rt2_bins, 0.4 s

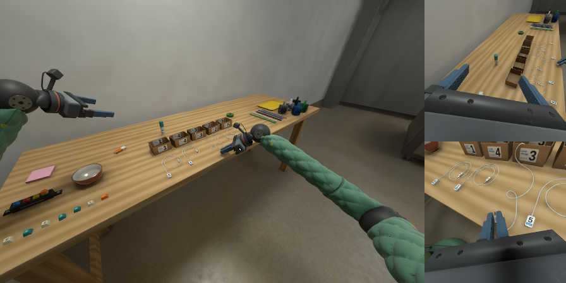R 753 33 26, 9 78 -61, 99 -11 0, 7. L 635 524 279, 87 -26 -42, -39 -88 -27, 110. Camera 148 15 470, 84 11 -54, 13 -99 0

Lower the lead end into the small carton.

0 139 141 189 130 128 130 255 128 128 128 128 128 128 0
